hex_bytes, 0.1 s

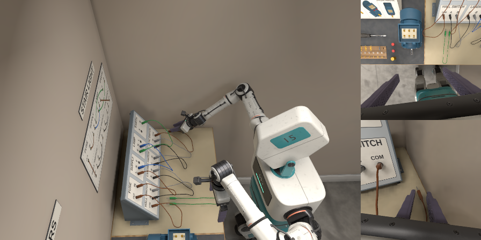R -79 1574 1266, -63 71 32, 45 0 89, 33. L 121 1198 562, 0 100 0, -17 0 99, 128. Base. Camera 2427, -2 76 65, 100 2 0

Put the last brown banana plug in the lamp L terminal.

7F27FF879800800800BDF800800800800800800000800800800
